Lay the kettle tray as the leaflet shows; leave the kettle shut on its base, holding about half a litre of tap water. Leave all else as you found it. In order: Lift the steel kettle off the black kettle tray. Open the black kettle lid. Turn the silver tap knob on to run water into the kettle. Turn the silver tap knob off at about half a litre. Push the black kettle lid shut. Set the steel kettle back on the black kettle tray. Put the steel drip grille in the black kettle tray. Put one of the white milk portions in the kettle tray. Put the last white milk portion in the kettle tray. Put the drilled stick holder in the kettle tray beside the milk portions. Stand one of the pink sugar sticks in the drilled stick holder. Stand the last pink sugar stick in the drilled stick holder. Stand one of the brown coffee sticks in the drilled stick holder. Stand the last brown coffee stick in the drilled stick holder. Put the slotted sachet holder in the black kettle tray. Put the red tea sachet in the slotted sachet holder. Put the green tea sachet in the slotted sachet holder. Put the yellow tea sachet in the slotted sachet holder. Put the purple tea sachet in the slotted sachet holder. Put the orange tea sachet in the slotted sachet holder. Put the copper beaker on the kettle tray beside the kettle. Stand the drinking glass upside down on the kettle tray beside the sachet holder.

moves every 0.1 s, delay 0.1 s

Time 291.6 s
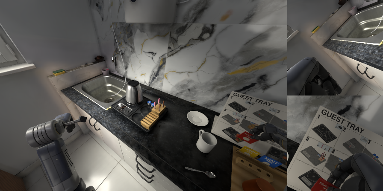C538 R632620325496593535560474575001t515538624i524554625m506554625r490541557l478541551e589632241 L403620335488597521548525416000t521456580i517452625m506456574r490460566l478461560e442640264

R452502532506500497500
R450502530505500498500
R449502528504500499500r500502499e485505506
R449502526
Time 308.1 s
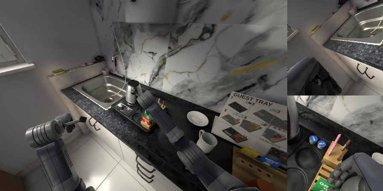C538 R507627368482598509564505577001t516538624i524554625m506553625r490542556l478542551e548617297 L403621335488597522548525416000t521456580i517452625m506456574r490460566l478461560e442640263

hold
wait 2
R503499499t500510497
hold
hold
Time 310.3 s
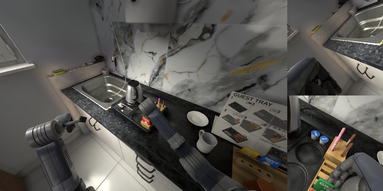C538 R508637368482598510562504579001t515538624i524554625m506553625r490542556l478542551e551622292 L403621335488597522548525416000t521456580i517452625m506456574r490460566l478461560e443640263

hold
Rt500505499i499497499m500497499
R500497499t500501500i500499500m500499500
R500488499t500499500i500502500m500502500
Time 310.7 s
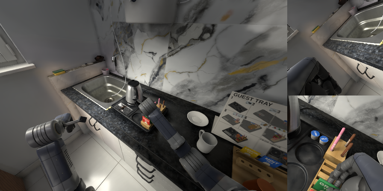C538 R508637368482598510562504579001t515537624i524554625m506554625r490542556l478542551e551622292 L403621335488597522548525416000t521456580i517452625m506456574r490460566l478461560e443640263

R502479499t500498500i500503500m500503500
R511478495t500496500i500504500m500504500
R522482491499500499500t500492500i500508500m500509500r500499502l500499501
R537491485t500491500i500510500m500511500r500497503l501497503e521506493
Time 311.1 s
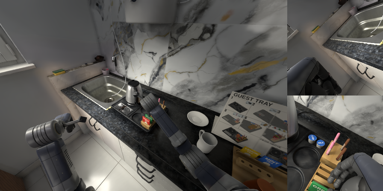C538 R511629367482598510562504578009t515534624i524558625m506558625r490542556l478542551e551620294 L403621335488597522548525416000t521456580i517452625m506456574r490460566l478461560e443640263

R548497480498499499500i500508500r500499506l500499504
R552499478498499499500i500505500r500499504l500499503
R552499479498500499500l500501504
R552499479497500498500r500500502l501499504
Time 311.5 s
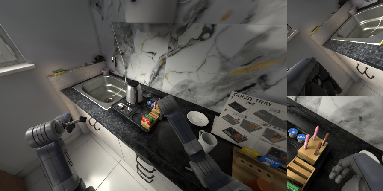C538 R531627359483598507561505579026t515526624i524567625m506568625r490540562l478540555e561625288 L403621335488597522548525416000t521456580i517452625m506456574r490460566l478461560e442640263

R552500479r500500502l501499504
R552500479498500499500r500500502
R552500479497500499500r500500502e519507480
R551499479497499498500r500500502e518505481
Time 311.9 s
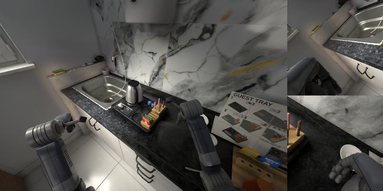C538 R554627350485599504561507579027t515526624i524568625m506568625r490540564l479539559e569630278 L403621335488597522548525416000t521456580i517452625m506456574r490460566l478461560e442640263

R551499478498499498500e515505481
R552499479498500498500
R552500479497500498500
R551499479
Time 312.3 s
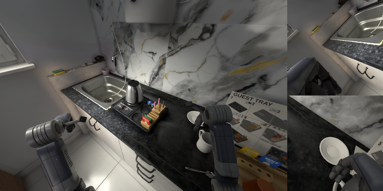C538 R577627341487599500561508579027t515526624i524568625m506568625r490540566l479539560e576633270 L403620335488597522548525416000t521456580i517452625m506456574r490460566l478461560e442640263

R551499479498500499500
R552499479498500498500
R552500479498500498500
R551499479498500499500e517495490
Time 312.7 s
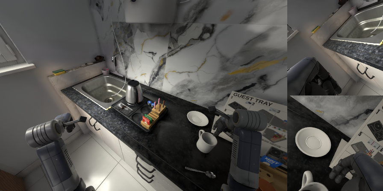C538 R600627332489599497561509579027t515526624i524568625m506568625r490540566l479539560e580633264 L403620335488597522548525416000t521456580i517452625m506456574r490460566l478461560e442640263

R551499478497500499500
R551499478497499498500
R551499479498499498500
R551499479498500498500
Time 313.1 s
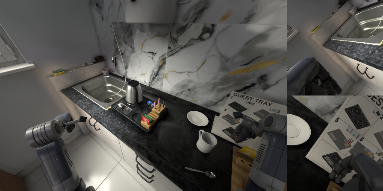C538 R623627323491599493560511579027t515526624i524568625m506568625r490540566l479539560e587631260 L403620335488597522548525416000t521456580i517452625m506456574r490460566l478461560e442640263

R548501480
R534510486499500499500
R517518492
R505513497
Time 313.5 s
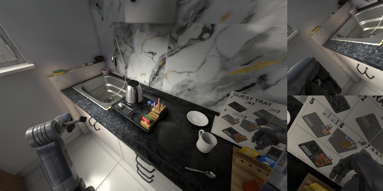C538 R640630316492599490560513579027t515526624i524568625m506568625r490540566l479539560e593628258 L402620335488597522548525416000t521456580i517452625m506456574r490460566l478461560e442640264

R500504499
R498500499500500499500
hold
Rt500505500i500496500m500496500
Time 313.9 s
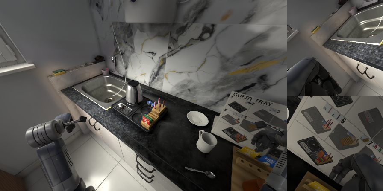C538 R641633316492599490560512579027t515526624i524568625m506568625r490540566l479539560e592629257 L403620335488597521548525416000t521456580i517452625m506456574r490460566l478461560e442640263

R497503497m500495500
R495508496500500499500t500505500i500496500m500495500
R496511497t500504500i500495500m500495500
R498512498t500504500m500495500
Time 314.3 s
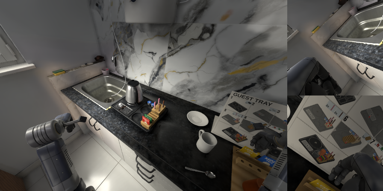C538 R640635315493599490560512579017t515531624i524563625m506563625r490540566l479539560e590630256 L403620335488597522548525416000t521456580i517452625m506456574r490460566l478461560e442640263

R499510499t500505500i500495500m500495500
R499507499t500505500i500495500m500495500
R500503499t500505500i500495500m500495500
Rt500505500i500495500m500494500
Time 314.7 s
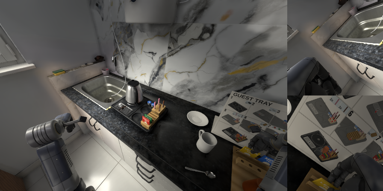C538 R640639315493599490560512579005t515537625i524557625m506556626r490540566l479539560e587632254 L403620335488597522548525416000t521456580i517452625m506456574r490460566l478461560e442640263

Rt500500499i500495500m500499500
Rt500503499i499499500m500498499
Rt500509497i499498498m500497497r500500499l500500499
R499498499t501514496i499497498m500495497r500500497l501500497
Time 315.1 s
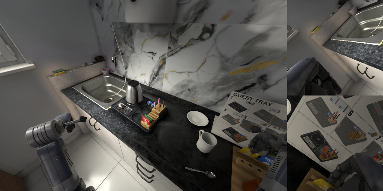C538 R640639315493599490560512579003t515537625i524554626m506554626r490540566l479539560e587632254 L403620335488597522548525416000t521456580i517452625m506456574r490460566l478461560e442640263

R499489499t501514496i499495498m500494497
R499478499t501512496r500500497l501501497e513492503
R499471499m499493497r500500497l501500497
R497469500501501500500l500500498
